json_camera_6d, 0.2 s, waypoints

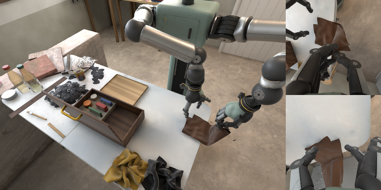R 270 80 814, 17 74 65, 79 -50 36, 72, tips 0 -51 145, 23 98 133, 0 38 146, -23 102 129. L 343 124 665, -19 56 81, 84 52 -16, 0, tips 0 8 145, 23 3 144, 0 -8 150, -23 2 144. Base. Camera 729, -4 -67 -74
{"right": {"position": [0.270, 0.080, 0.814], "rotation": [-0.590, -0.449, 0.671, 0.789, -0.495, 0.363], "gripper": 0.072, "thumb": [0.000, -0.051, 0.145], "index": [0.023, 0.098, 0.133], "middle": [0.000, 0.038, 0.146], "ring": [-0.023, 0.102, 0.129]}, "left": {"position": [0.343, 0.124, 0.665], "rotation": [0.510, -0.647, 0.566, 0.839, 0.519, -0.163], "gripper": 0.000, "thumb": [0.000, 0.008, 0.145], "index": [0.023, 0.003, 0.144], "middle": [0.000, -0.008, 0.150], "ring": [-0.023, 0.002, 0.144]}, "base": [0.000, 0.000, 0.000]}

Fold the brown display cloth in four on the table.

{"right": {"position": [0.271, 0.083, 0.815], "rotation": [-0.571, -0.475, 0.670, 0.805, -0.484, 0.343], "gripper": 0.053, "thumb": [0.000, -0.042, 0.145], "index": [0.023, 0.103, 0.129], "middle": [0.000, 0.026, 0.146], "ring": [-0.023, 0.102, 0.129]}, "left": {"position": [0.343, 0.124, 0.665], "rotation": [0.511, -0.647, 0.566, 0.839, 0.519, -0.164], "gripper": 0.000, "thumb": [0.000, -0.003, 0.140], "index": [0.023, 0.003, 0.145], "middle": [0.000, 0.005, 0.144], "ring": [-0.023, 0.002, 0.144]}, "base": [0.000, 0.000, 0.000]}
